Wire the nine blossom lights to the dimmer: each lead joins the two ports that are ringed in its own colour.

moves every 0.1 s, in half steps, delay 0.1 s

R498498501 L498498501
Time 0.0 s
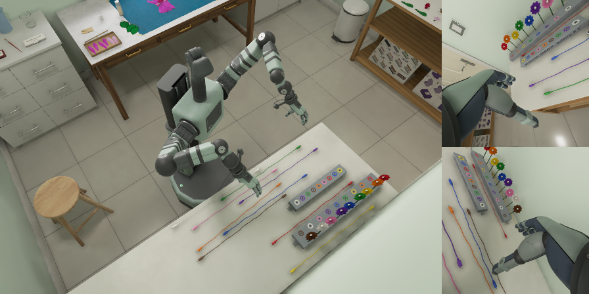C559 R523825392499600500585501447081t513490603i518589604m503590605r489590602e437775395 L588834490501600500415501553081t513510603i518411604m503411605r489410602e549771566

R498492501 L498494501
R498480501e503482501 L498480501e501482497
R499464503e502464499 L498464501e502466499
R497454504e503456501 L496452502e502456499
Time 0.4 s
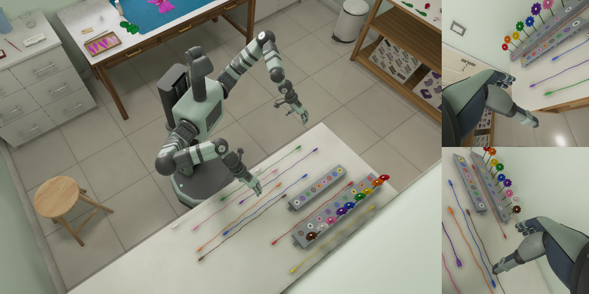C559 R523822392499600500585501447081t513490603i518589604m503590605r489590602e437773395 L588831489501600500415501553081t513510603i518411604m503411605r489410602e549770566

R496452502e503456501 L497452504e499456498
R498456501e503458501 L499458503e501458497
R499470503e503464496 L498470501e505464497
R499488503 L498486501
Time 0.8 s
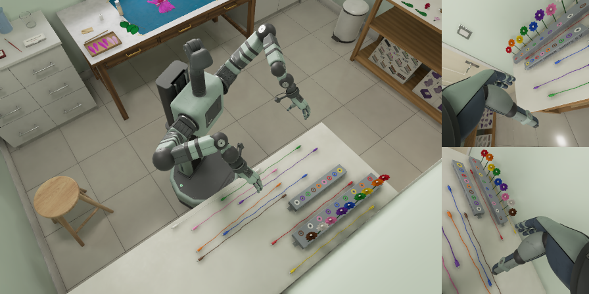C559 R523812392499600500585500447081t513490603i518589604m503590605r489590602e437763395 L588821490501600500415501553081t513510603i518411604m503411605r489410602e548760566

hold
hold
hold
R498496501
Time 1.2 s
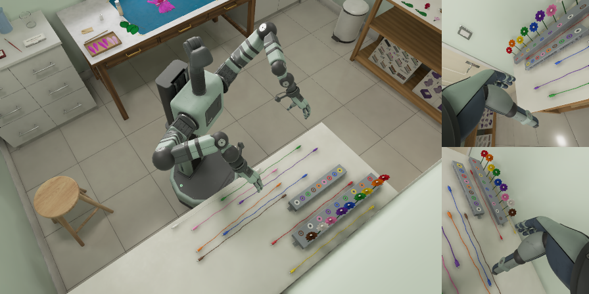C559 R523812392499600500585501447081t513490603i518589604m503590605r489590602e437761395 L588821490501600500415501553081t513510603i518411604m503411605r489410602e549758566

hold
Li499500500m500506500r500501500
Li498500500m500528495r500517501
Li496500500m501547477r501544490
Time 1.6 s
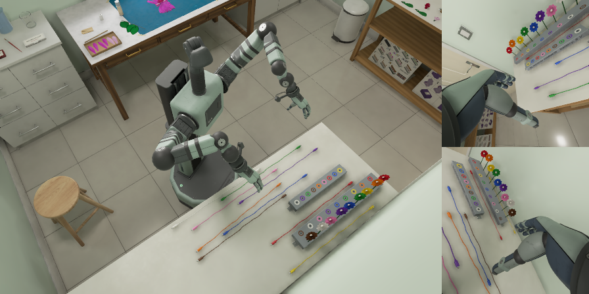C559 R523812392499600500585501447081t513490603i518589604m503590605r489590602e437761395 L588821490501600500415501553081t513510603i517411604m503415605r489411602e549758566

Li496500500m502542464r502552464
Lm503522468r502535457
Lm501506482
Lm500502493
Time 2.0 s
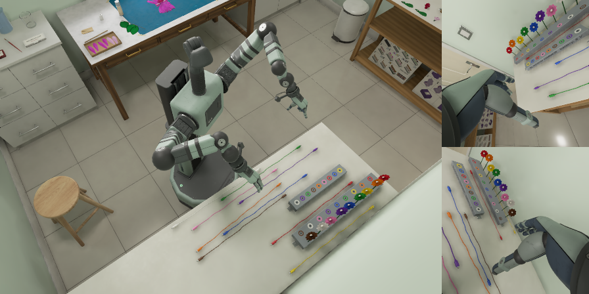C559 R523812392499600500585501447081t513490603i518589604m503590605r489590602e437761395 L588821490501600500415501553061t513510603i513412604m505463569r491466565e549758566

Lm500501495r500500495
Lr500499496
Ri499500500m500494500r500499500
Ri497500500m500472495r500483501
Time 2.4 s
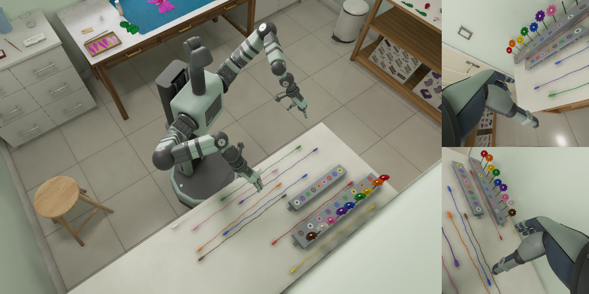C559 R523812392499600500585501447081t513490603i518589604m503589605r489590602e437761395 L588821490501600500415501553060t513511603i513412604m505464563r492466556e549758566

Ri496500500m501453477r501456489
Ri496500500m502458464r502448464
Rm502478468r502466456
Rm501493482r501489467
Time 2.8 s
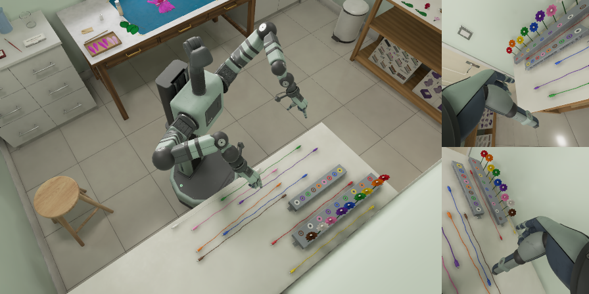C559 R523812392499600500585501447062t513490603i513589604m505540576r491537579e437761395 L588821490501600500415501553060t513511603i513412604m505464562r492466556e549758566

Rm500498493
Rm500499495r500500495
R498500501 L499500503t500498501i500502501
R495512496495500503500m500500498 L500506518504496498500t500495501i500505501
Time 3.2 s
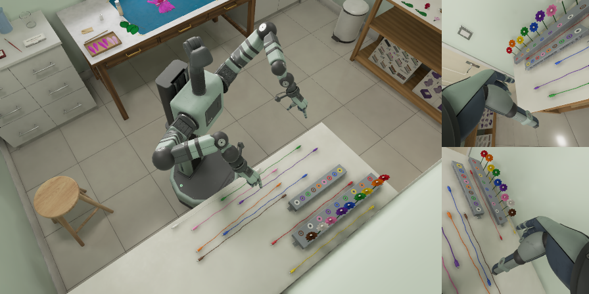C559 R523812392499600500585501447061t513489603i513589604m505536564r491534556e437761395 L588821490501600500415501553060t513511603i513412604m505464562r492466556e549758566

R491526491488500506500 L501512538510490497500t500492501i500508498
R488540486483500511500 L505520558515484494500t500491497i500510493
R487554480478500514500 L509526574520482494500t500490494i500509489
R485562476474500516500 L509528583521480493500t500493494i500509489
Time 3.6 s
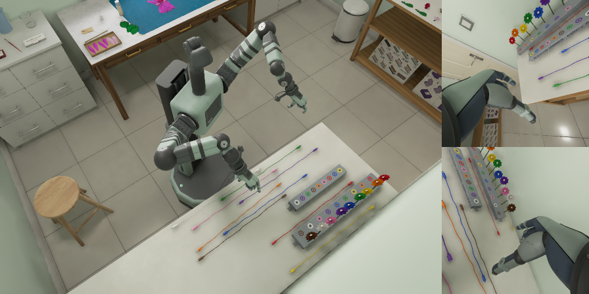C559 R521819389493599490585500447061t513489603i513589604m505536563r491534555e438761395 L589824499503600509411499545045t512502603i513425601m505464562r492466556e548757568

R484564474473500517500 L510530585523478492500i500509493
R484564474473500517500e543490509 L508532586523478492500i501509497
R483564473473500517500 L508532586523478492500t499505490i501509499
R484564474473500517500 L509532588524478494500t499500489i500505500e494488489
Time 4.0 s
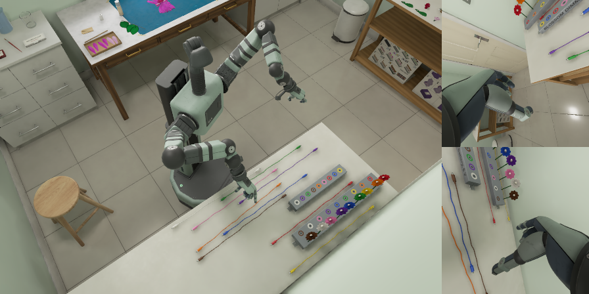C559 R518833382481593470585500447061t513489603i513589604m505536563r491534555e446760396 L592831519506596526405498530031t513493601i514436592m505464562r492466556e547757570

R484566474474500516500e567498517 L510532585524478494500t500495491i500505500e488478477
R484564474473500514500e574500520 L510528580521478493500t501491494e491476469
R485558476475500513500e574514513 L507526578521480493500t501490497e497484468
R488546481481500512500e565514516 L506522564517484493500t501490499i500501500e505494475
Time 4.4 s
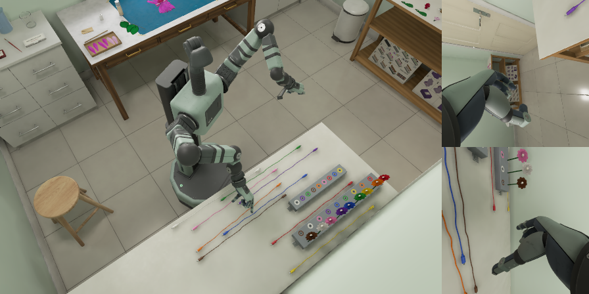C559 R514847376471583452585500447061t513489603i513589604m505536563r491534555e460760399 L595838538504590543401498513022t513488591i514442592m505464562r492466556e545754566

R491532487487500509500e553506520 L505516545512488496500t500496500i500503499e507498478
R495516494493500504500e532504515 L501508524506494499500t500491497i502513494m500500498r500500498e505498484
Lt500502500i500499500m500499500r500501500
Lt501500500i499496501m500500501
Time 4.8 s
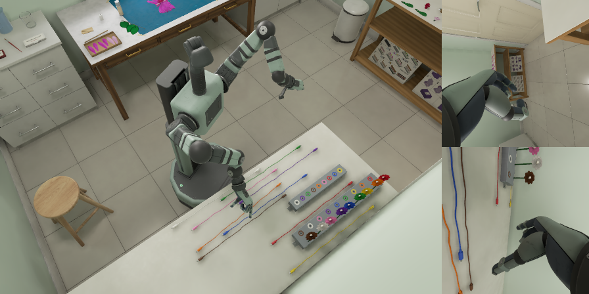C559 R513853373466577445585500447061t513489603i513589604m505536563r491534555e471762402 L596842546503587550400500506009t514478590i515450589m505464561r492466555e546753562

Lt501500501i499494503m500500501r500500501
L498498501
hold
R496498502
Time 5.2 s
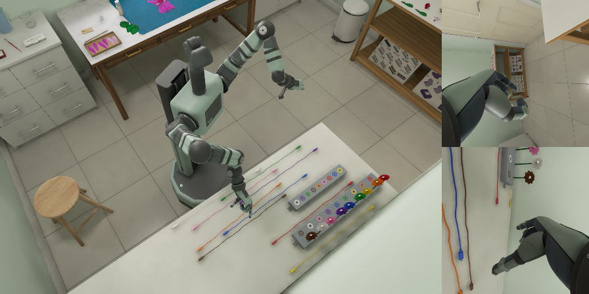C559 R513853373466577446585500447061t513489603i513589604m505536563r491534555e471762402 L596841546503587550400500506012t515478590i514444592m505464562r492466556e546753562

hold
hold
R497498499
hold
hold
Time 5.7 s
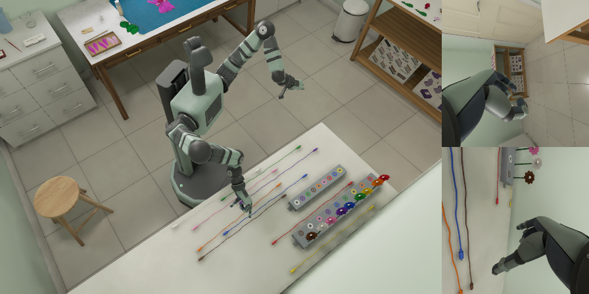C559 R513853373466577446585500447061t513489603i513589604m505536563r491534555e471762402 L596841546503587550400500506012t515478590i514444592m505464562r492466556e546753562

B500500499
B501499495
B502499489
B503498482
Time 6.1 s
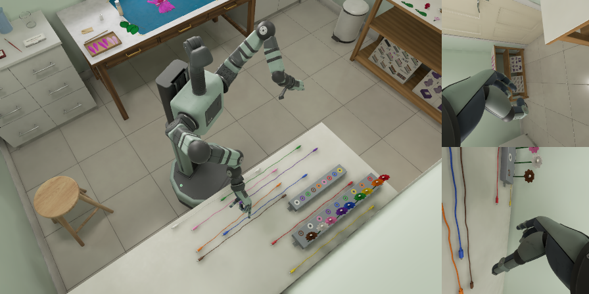C559 R511853372466577446585500447061t513489603i513589604m505536563r491534555e470762402 L596841545503587550400500507012t515478590i514444592m505464562r492466556e546753562

B504497476
B505496471
B505496466
B506496461
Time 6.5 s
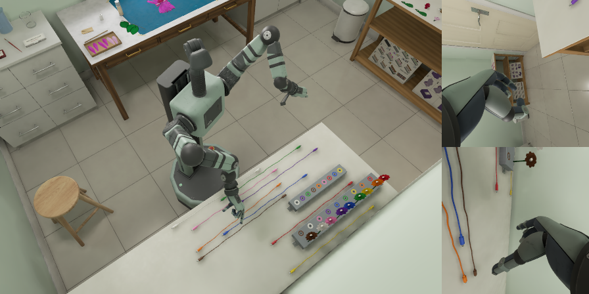C559 R501853366462577449580500440061t513489603i513589604m505536563r491534555e463762399 L600841531507587549401500515012t515478590i514444592m505464562r492466556e550753553

B507495456
B508494450
B509493445
B510493441
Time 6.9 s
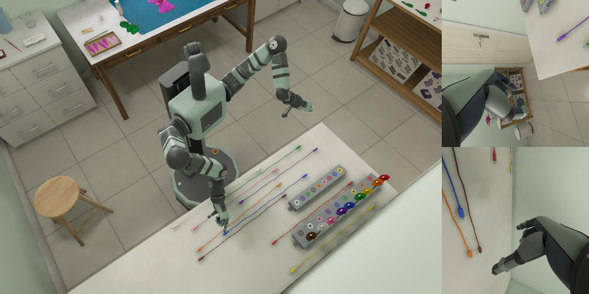C559 R482853357455577455571500429061t513489603i513589604m505536563r491534555e450762395 L603841506514587548404500529012t515478590i514444592m505464562r492466556e557753536

B510492438
B510492434
B511491430
B512491427
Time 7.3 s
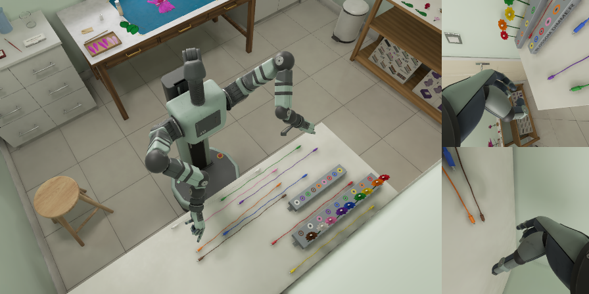C559 R453853349447577465555500417061t513489603i513589604m505536563r491534555e430762393 L601841471523587544412500547012t515478590i514444592m505464562r492466556e562753511

B512490425
B512490422
B513490420
L496498502499500498500 B513490418
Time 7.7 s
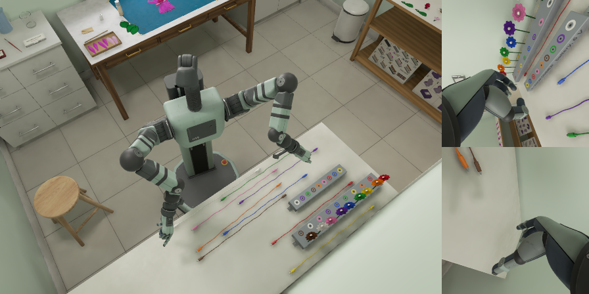C559 R418853347440577478534500406061t513489603i513589604m505536563r491534555e406762395 L590841431533587537425500567012t515478590i514444592m505464562r492466556e562753479

B513490417
B513489417
B513489417
B513489417
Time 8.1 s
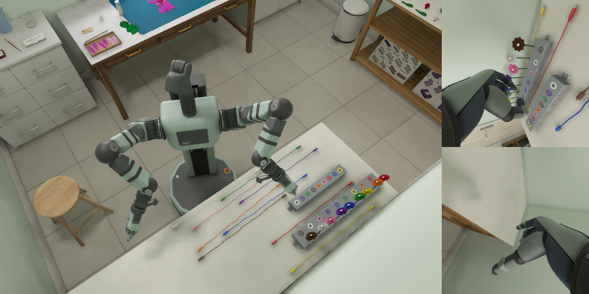C559 R380853355436577494509500400061t513489603i513589604m505536563r491534555e381762404 L568842392542587527445500583012t515478590i514444592m505464562r492466556e553753445

B513490417
B513490418
B513490419
B513490421
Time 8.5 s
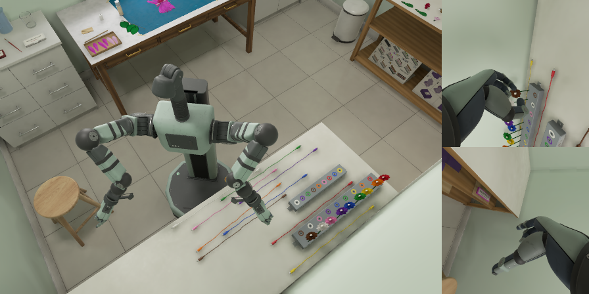C559 R345853372437577511483500401061t513489603i513589604m505536563r491534555e359762419 L537841359547587516468500595012t515478590i514444592m505464562r492466556e535753415

B512490423
B511491426
B511491429
B511492432
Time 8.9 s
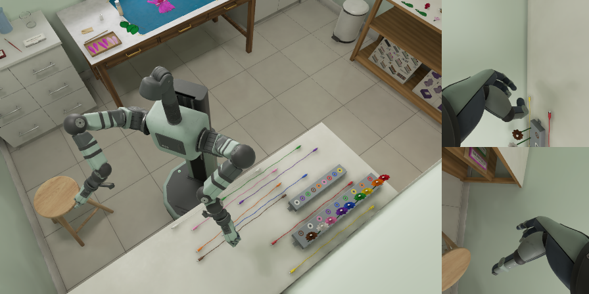C559 R318853395441577525461500408061t513489603i513589604m505536563r491534555e342762438 L502841338550587504491500600012t515478590i514444592m505464562r492466556e513753392

L502498504 B511492435
B510492439
B509493444
B508494449
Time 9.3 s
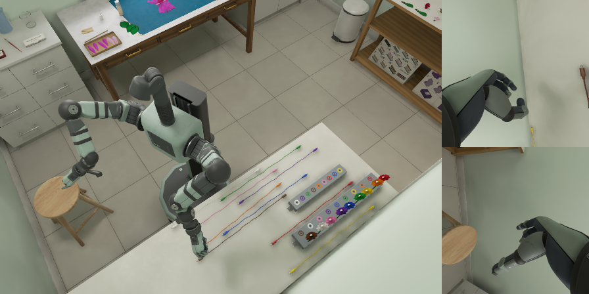C559 R300853418447577536443500418061t513489603i513589604m505536563r491534555e332762457 L469841326550587494511500599012t515478590i514444592m505464562r492466556e490753377

B507495453
B507495458
B506495464
B505496469
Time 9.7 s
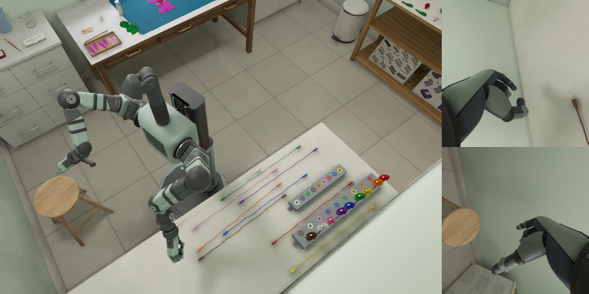C559 R291853437453577543432500426061t513489603i513589604m505536563r491534555e327762471 L445841322548587487524500597012t515478590i514444592m505464562r492466556e472753369

B504497474
B503498480
B502499486
B502499492
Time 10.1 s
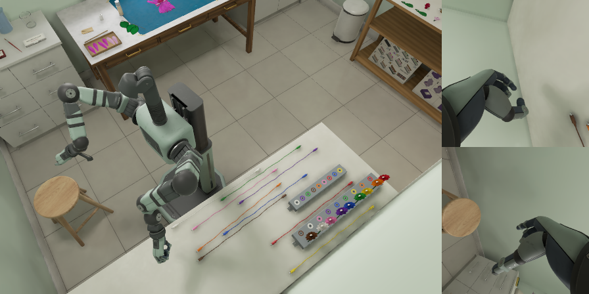C559 R286853447456577547427500431061t513489603i513589604m505536563r491534555e325762479 L432841322547587484531500595012t515478590i514444592m505464562r492466556e461753366

hold
hold
hold
hold
